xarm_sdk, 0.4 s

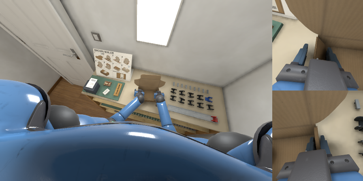R 539 -159 879, 69 -4 -72, 7 -99 13, 20. L 527 50 883, 70 14 -71, 6 -99 -13, 60. Base. Head 9 63. Camera 86 10 1752, 45 7 -89, 15 -99 0
right.set_servo_cartesian([538.7, -158.7, 878.6, 170.1, -42.6, 11.0])
right.set_gripper_position(183)
left.set_servo_cartesian([527.3, 50.2, 883.5, -169.5, -44.2, -3.8])
left.set_gripper_position(543)
base.move(0.0, 0.0, 0.0)
head.move(8.6, 63.0)

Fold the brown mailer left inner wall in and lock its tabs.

right.set_servo_cartesian([538.2, -162.6, 866.9, 169.2, -44.3, 11.0])
right.set_gripper_position(180)
left.set_servo_cartesian([528.2, 52.2, 865.7, -169.1, -44.2, -3.9])
left.set_gripper_position(542)
